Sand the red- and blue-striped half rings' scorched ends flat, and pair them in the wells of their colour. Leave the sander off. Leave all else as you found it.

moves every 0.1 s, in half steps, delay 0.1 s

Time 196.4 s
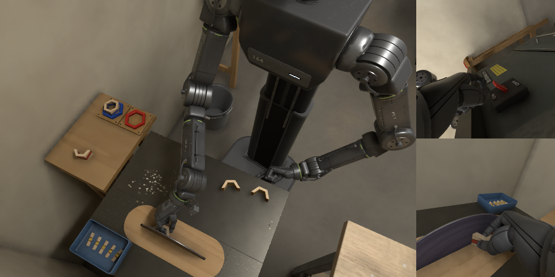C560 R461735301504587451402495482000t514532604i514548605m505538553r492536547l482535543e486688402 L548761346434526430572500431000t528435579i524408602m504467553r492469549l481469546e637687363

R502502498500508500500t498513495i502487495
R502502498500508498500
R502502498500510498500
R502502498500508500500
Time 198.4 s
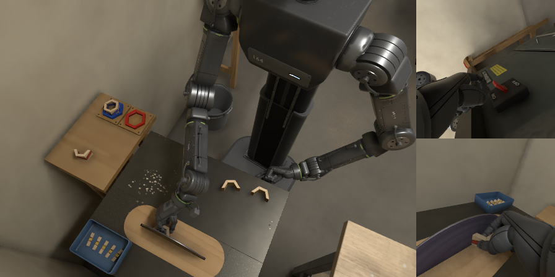C560 R462735300501587450401495489000t513532605i514548605m505538553r492536547l482535543e488687400 L548761346434526430572500431000t528435579i524408602m504467553r492469549l481469546e637687363

R504502506
R507498512500506500500e498504506
R509494517500508500500
R512490521500508500500
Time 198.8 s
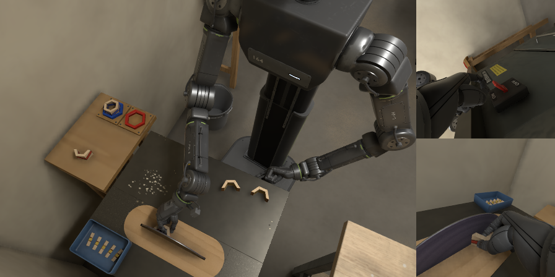C560 R462735301500587450401495491000t514532605i514548605m505538553r492536547l482535543e488688400 L548761346434526430573500431000t528435579i524408602m504467553r492469549l481469546e637687363

R514488523500506500500
R514488525
R512490527500498500500
R508494521
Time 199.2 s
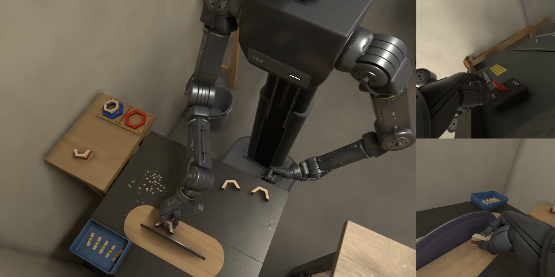C560 R464733304499587450400495494000t513532605i514548605m505538553r492536547l482535543e489689403 L548761346434526430572500431000t528435579i524408602m504467553r492469549l481469546e637687363

hold
Rt502513495
hold
hold
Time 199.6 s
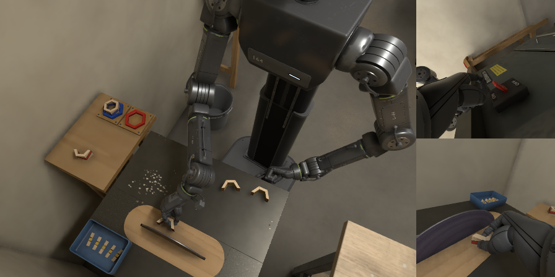C560 R465733306500587450400495492000t513532605i514548605m505538553r492536547l482535543e489691406 L548761346434526430572500431000t528435579i524408602m504467553r492469549l481469546e637687363

hold
hold
hold
hold
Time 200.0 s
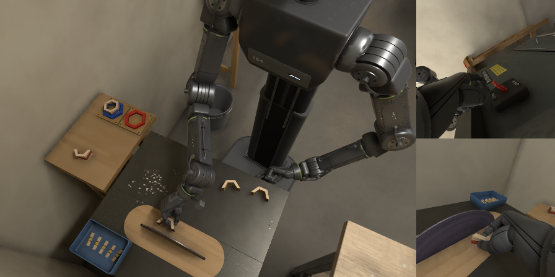C560 R465733306500587450400495492000t513532605i514548605m505538553r492536547l482535543e489691406 L548761346434526430572500431000t528435579i524408602m504467553r492469549l481469546e637687363

hold
hold
hold
hold
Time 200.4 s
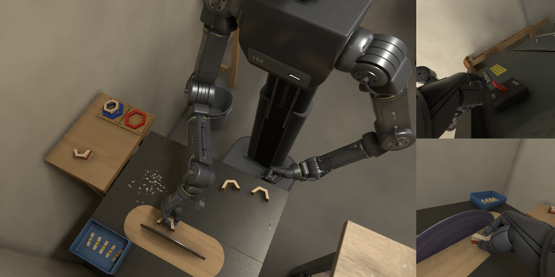C560 R465733306500587450400495492000t513532605i515548605m505538553r492536547l482535543e489691406 L548761346434526430572500431000t528435579i524408602m504467553r492469549l481469546e637687363

hold
hold
Rt503513495
hold
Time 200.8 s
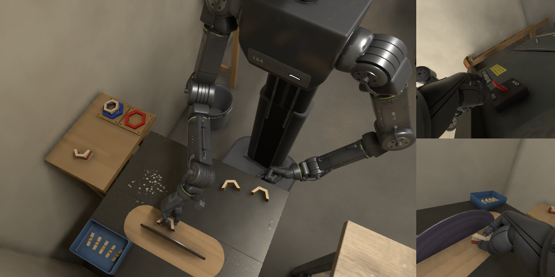C560 R465733306500587450400495492000t513532605i515548605m505538553r492536547l482535543e489691406 L548761346434526430572500431000t528435579i524408602m504467553r492469549l481469546e637687363

hold
hold
hold
hold
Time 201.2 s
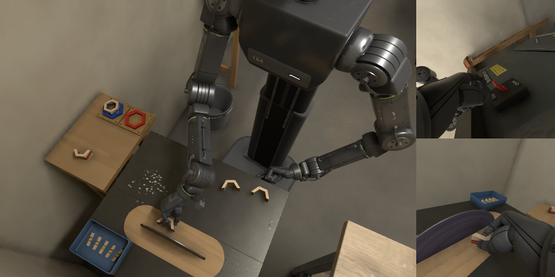C560 R465733306500587450400495492000t514532605i515548605m505538553r492536547l482535543e489691406 L548761346434526430572500431000t528435579i524408602m504467553r492469549l481469546e637687363

hold
hold
hold
hold
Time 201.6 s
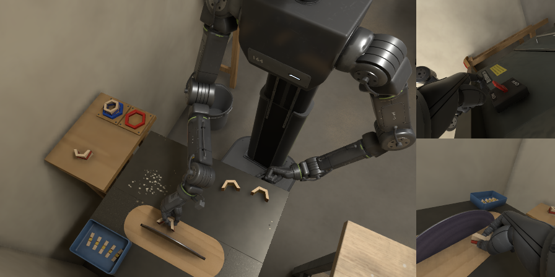C560 R465733306500587450400495492000t514532605i515548605m505538553r492536547l482535543e489691406 L548761346434526430572500431000t528435579i524408602m504467553r492469549l481469546e637687363

hold
hold
hold
R510490519
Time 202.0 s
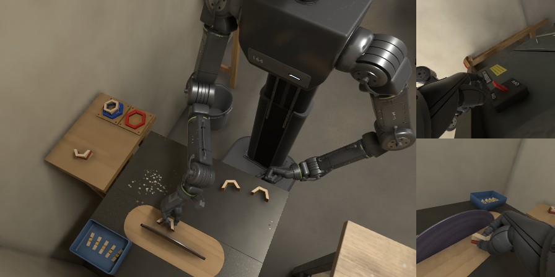C560 R465733306500587450400495492000t514532605i515548605m505538553r492536547l482535543e489691406 L548761346434526430572500431000t528435579i524408602m504467553r492469549l481469546e637687363

R517476535
R520450551
R513426559
R488428575e471510566
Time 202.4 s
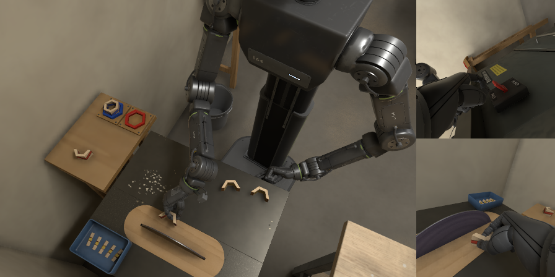C560 R468728311500587450400495492000t514532605i515548605m505538553r492536547l482535543e489692410 L548761346434526430572500431000t528435579i524408602m504467553r492469549l481469546e637687363

R459444593500502500500e472512582
R436468605e491516597
R422484612500502500500e502516602
R415494615
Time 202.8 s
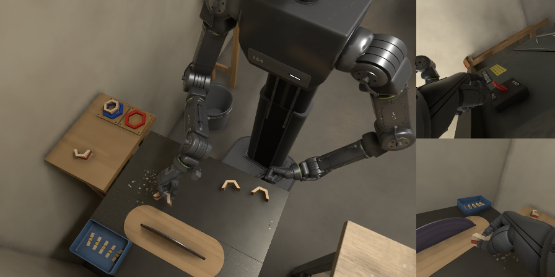C560 R462719326500587450400496493000t514532604i515548605m505538553r492536547l482535543e485695423 L548761346434526430572500431000t528435579i524408602m504467553r492469549l481469546e637687363

R413498615500504502500
R415500615
R419500617e462474611
R427498622500502500500e463464617
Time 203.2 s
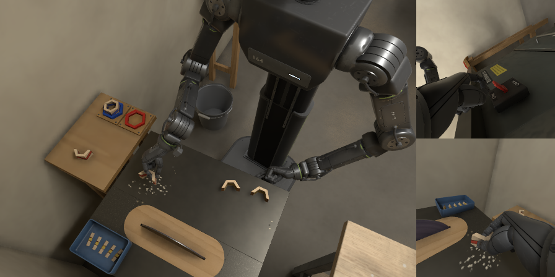C560 R448719345499587450400495494000t514532604i515548605m505538553r492536547l482535543e483695440 L548761346434526430572500431000t528435579i524408602m504467553r492469549l481469546e637687363

R438498627e469456623
R452498632500502500500e482448628
R462500635e490440629
R468498637500504500500e498432627
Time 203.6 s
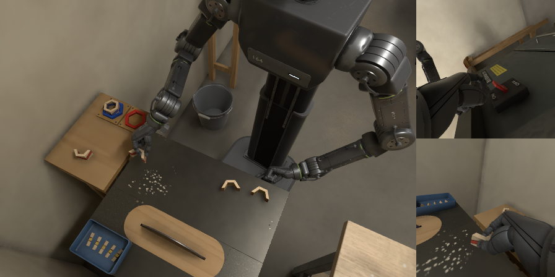C560 R437719365498587450400495495000t514532604i515548605m505538553r492536547l482535543e478688460 L548761346434526430572500431000t528435579i524408602m504467553r492469549l481469546e637687363

R470500637e503424622
R470498637e511418616
R468500637500502502500e518414607
R468500633
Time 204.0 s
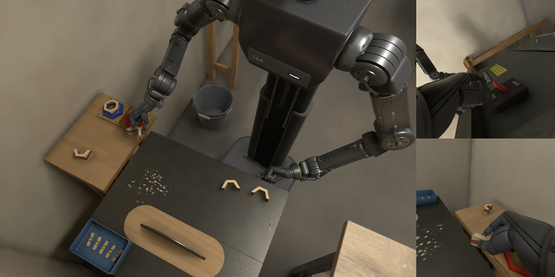C560 R432719388498586450400496496000t514532604i515548605m505538553r492536547l482535543e478676481 L548761346433526430572500431000t528435579i524408602m504467553r492469549l481469546e637687363

R472504627
R476516608
R483530586
R488540553
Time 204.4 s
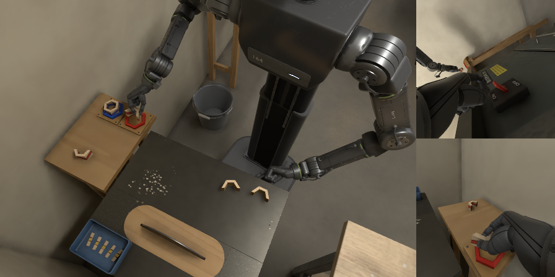C560 R428720408497586449400495497000t514532604i515548605m505538553r492536547l482535543e483663495 L548761346434526430572500431000t528435579i524408602m504467553r492469549l481469546e637687363

R494542525500502500500
R498532506
hold
hold
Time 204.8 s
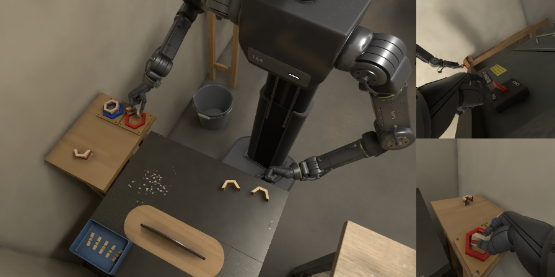C560 R427726413497586449400495497000t514532604i515548605m505538553r492536547l482535543e487663497 L548761346434526430572500431000t528435579i524408602m504467553r492469549l481469546e637687363

hold
R502500500
hold
hold
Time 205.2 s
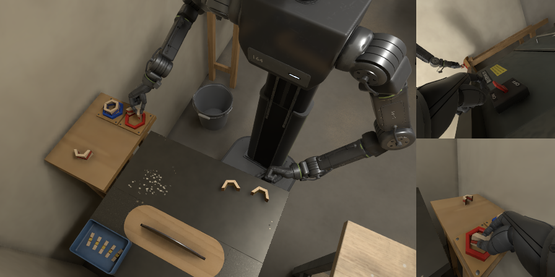C560 R427727413497586450400495497000t514532604i515548605m505538553r492536547l482535543e487664496 L548761346434526430572500431000t528435579i524408602m504467553r492469549l481469546e637687363

hold
hold
hold
hold
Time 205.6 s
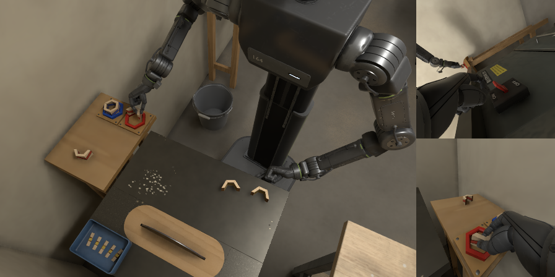C560 R427727413497586450400495497000t514532604i515548605m505538553r492536547l482535543e487664496 L548761346434526430572500431000t528435579i524408602m504467553r492469549l481469546e637687363

hold
hold
hold
R500506498506496500500
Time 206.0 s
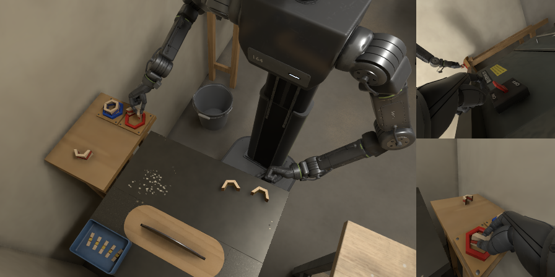C560 R427727413497586450400495497000t514532604i515548605m505538553r492536547l482535543e487664496 L548761346434526430572500431000t528435579i524408602m504467553r492469549l481469546e637687363

R500512500510494497500
R500514502e474486498
R500514504506496498500t502512496i501488496
R498510504
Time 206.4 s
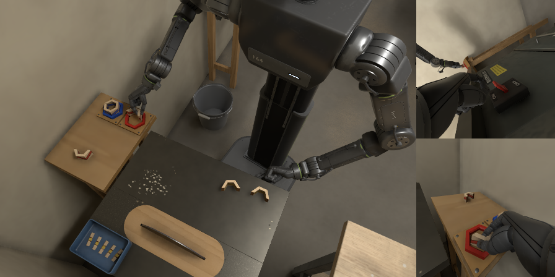C560 R427728413499588453400496495000t514532604i514548605m505538553r492536547l482535543e484663496 L548761346434526430572500431000t528435579i524408602m504467553r492469549l481469546e637687363

R496506500
R498502496
R502502494
R504502496
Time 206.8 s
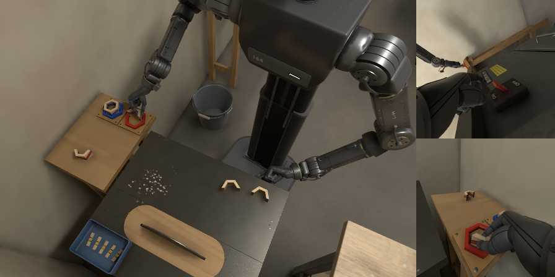C560 R426730413500589454400497494000t514531605i514548605m505538553r492536547l482535543e483662496 L548761346434526430572500431000t528435579i524408602m504467553r492469549l481469546e637687363

R506502498
R504502502
R502502504
R498502504
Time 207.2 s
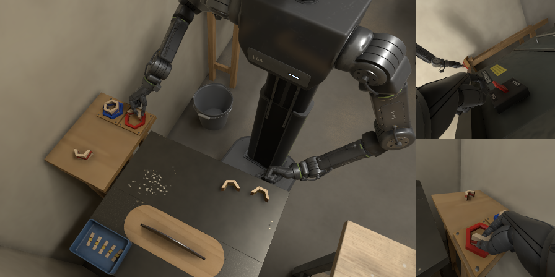C560 R427730413500589454400497494000t514531605i514548606m505538553r492536547l482535543e483663495 L548761346434526430572500431000t528435579i524408602m504467553r492469549l481469546e637687363

hold
R498502498
R500502496
R502502496
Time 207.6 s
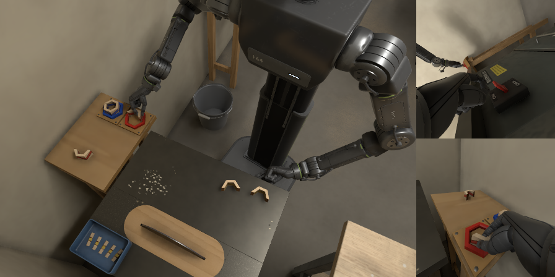C560 R426731413500589454400497494000t514531605i514548605m505538553r492536547l482535543e483663495 L548761346434526430572500431000t528435579i524408602m504467553r492469549l481469546e637687363

R504504500
hold
hold
hold
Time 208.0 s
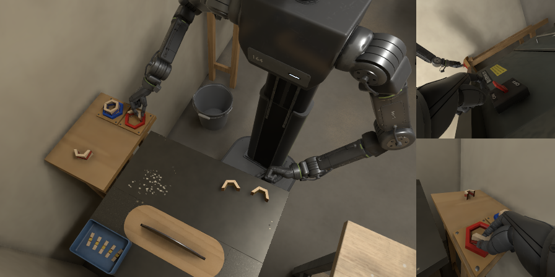C560 R427731413500589454400497494000t514531605i514548606m505538553r492536547l482535543e484664495 L548761346434526430572500431000t528435579i524408602m504467553r492469549l481469546e637687363

hold
hold
hold
hold
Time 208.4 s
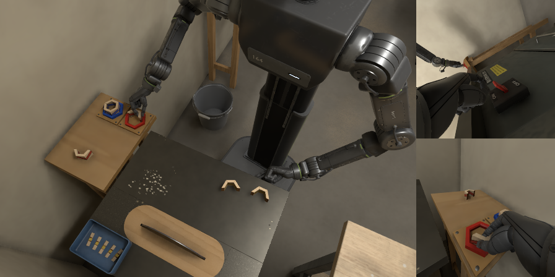C560 R427731413500589454400497494000t514532605i514548606m505538553r492536547l482535543e484664495 L548761346434526430572500431000t528435579i524408602m504467553r492469549l481469546e637687363

R502502500
R502504502
hold
hold
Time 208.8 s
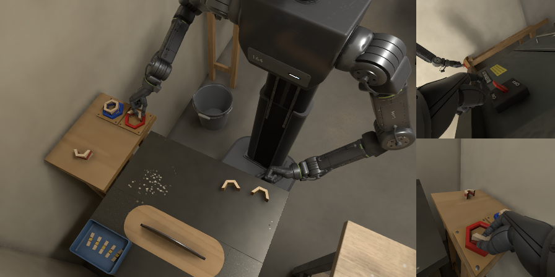C560 R427732413500589454400497494000t514532605i514548606m505538553r492536547l482535543e484664495 L548761346434526430572500431000t528435579i524408602m504467553r492469549l481469546e637687363

hold
Rt501510497i501491497
Rt500504499i500496499
Rt500499500i500501500
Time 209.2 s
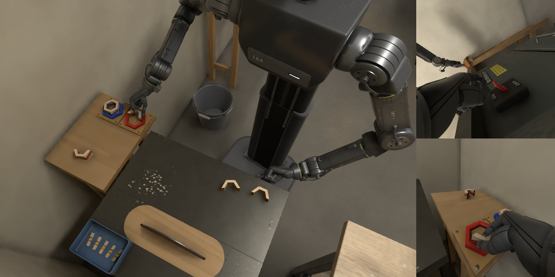C560 R427732413500589454400497494000t514531605i514548606m505538553r492536547l482535543e484664495 L548761346434526430572500431000t528435579i524408602m504467553r492469549l481469546e637687363

Rt500499500i500501500
Rt500498500i500502500
Rt500498500i500502500
Rt500494500i500505500m500500501r500500501l500500501
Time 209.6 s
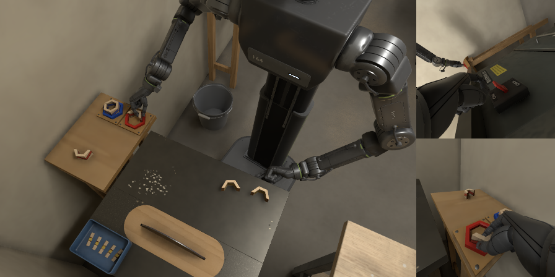C560 R427732413500589454400497494002t514530605i514550606m505538553r492536547l482535543e484664495 L548761346434526430572500431000t528435579i524408602m504467553r492469549l481469546e637687363

Rm500498503r500499504l501498502
Rt499496500i499503500m500498504r500499503l501497503
Rm500500504r500498505l500499503
Rm500500504r500500503l500500502
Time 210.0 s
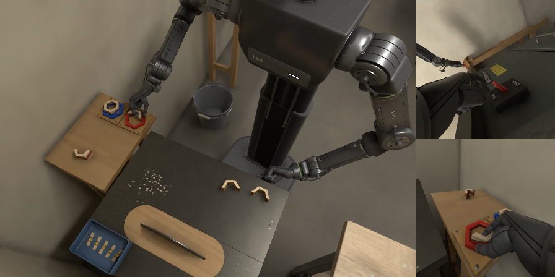C560 R427732413500589454400497494008t514524605i513555606m505536556r492535550l482533545e484664495 L548761346434526430572500431000t528435579i524408602m504467553r492469549l481469546e637687363

Rr500501503l500500502
Rm500500502r500500502
Rm500500502
Rm500500502l500500501
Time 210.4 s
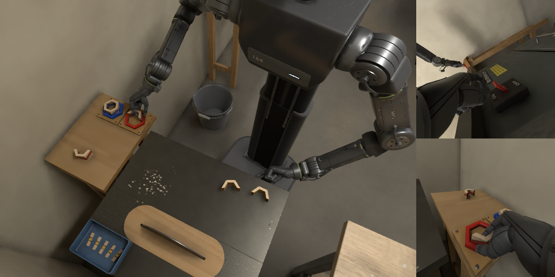C560 R427732413500589454400497494009t513524605i513555606m505536559r492535554l482533547e484664495 L548761346434526430572500431000t528435579i524408602m504467553r492469549l481469546e637687363

Rr500499501l500500501
Rm500500502l500500501
Rm500501501l500500501
Rm500501501r500500501l500500501
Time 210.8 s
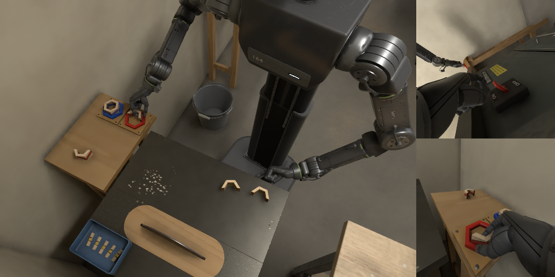C560 R427732413500589454400497494008t513524605i513555606m505536562r492534555l482533548e484664495 L548761346434526430572500431000t528435579i524408602m504467553r492469549l481469546e637687363

Rl501500501
hold
R500494500
R500480500
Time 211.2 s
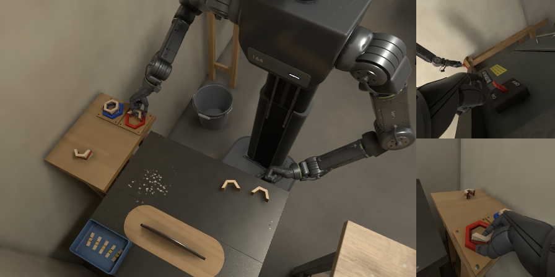C560 R427732413500589454400497494009t513524605i513555606m505537562r492534556l482533549e484664495 L548761346434526430572500431000t528435579i524408602m504467553r492469549l481469546e637687363

R500464502
R501450508
R501442516
R502444522
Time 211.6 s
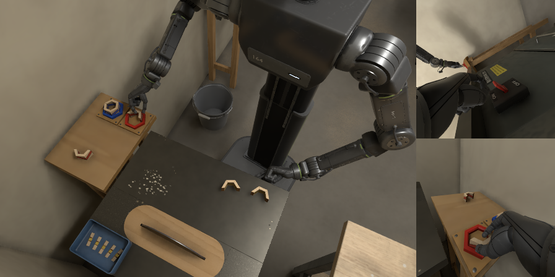C560 R427726414500589454400497494009t513524605i513555606m505537562r492534556l483533550e483661497 L548761346434526430572500431000t528435579i524408602m504467553r492469549l481469546e637687363

R502454522e500456522
Re499472514
hold
hold
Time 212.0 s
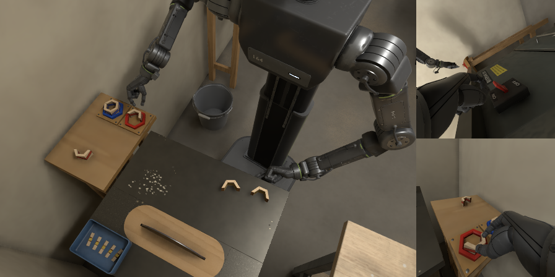C560 R427719417500589454400497494009t513524605i513555606m505537562r492534556l483533550e483654500 L548761346434526430572500431000t528435579i524408602m504467553r492469549l481469546e637687363

hold
hold
hold
hold
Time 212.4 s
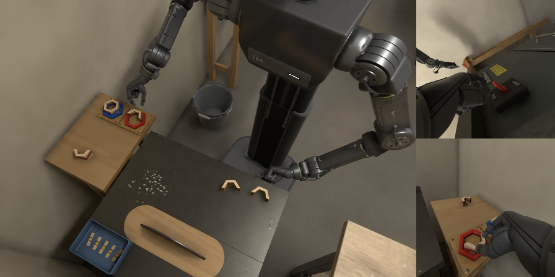C560 R427719417500589454400497494009t513524605i513555606m505537562r492534556l483533550e483653501 L548761346434526430572500431000t528435579i524408602m504467553r492469549l481469546e637687363

hold
hold
hold
hold
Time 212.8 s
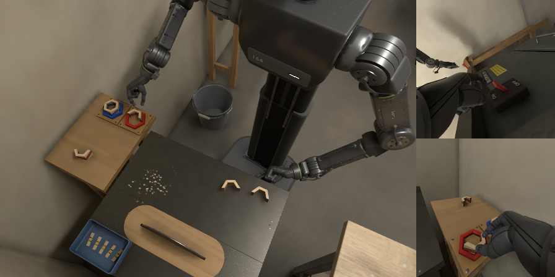C560 R427719417500589454400497494009t513524605i513555606m505537562r492534556l483533550e483654501 L548761346434526430572500431000t528435579i524408602m504467553r492469549l481469546e637687363

hold
hold
hold
hold
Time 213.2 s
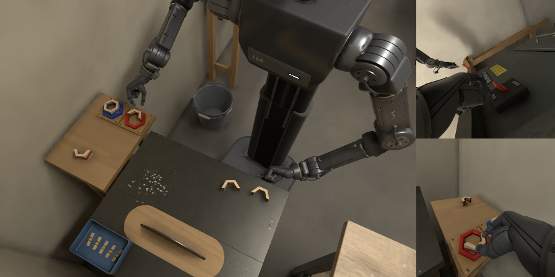C560 R427719417500589454400497494009t513524605i513555606m505537562r492534556l483533550e483654501 L548761346434526430572500431000t528435579i524408602m504467553r492469549l481469546e637687363

hold
hold
hold
hold
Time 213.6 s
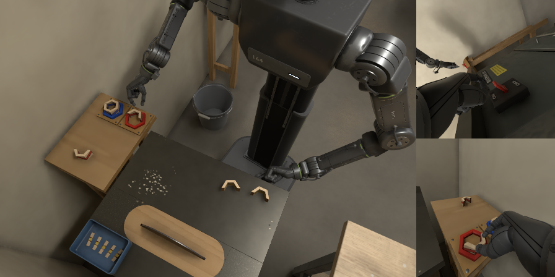C560 R427719417500589454400497494009t513524605i513555606m505537562r492534556l483533550e483654501 L548761346434526430572500431000t528435579i524408602m504467553r492469549l481469546e637687363

hold
hold
hold
hold
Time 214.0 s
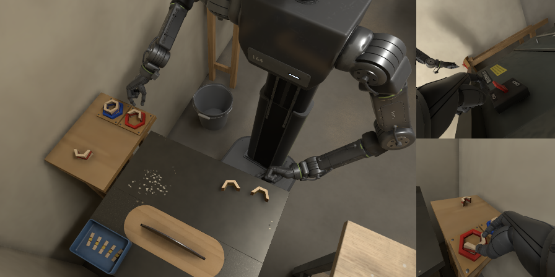C560 R427719417500589454400497494009t513524605i513555606m505537562r492534556l483533550e483654501 L548761346434526430572500431000t528435579i524408602m504467553r492469549l481469546e637687363

hold
hold
hold
hold
